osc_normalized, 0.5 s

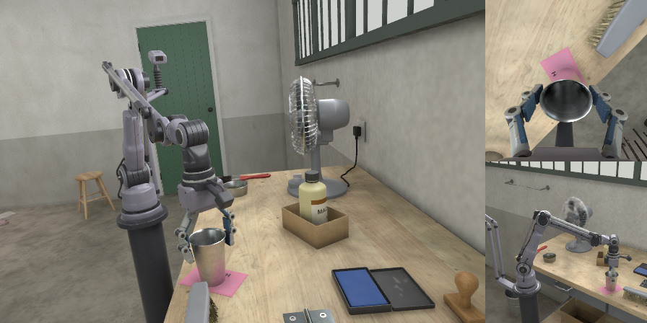R 280 -406 976, 1 0 -100, -82 -57 -1, 84. Camera 377 -974 1297, -2 97 -25, 100 0 -9

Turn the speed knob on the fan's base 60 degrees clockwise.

[0.000, 0.006, 0.160, 0.000, 0.000, 0.000, -0.96]
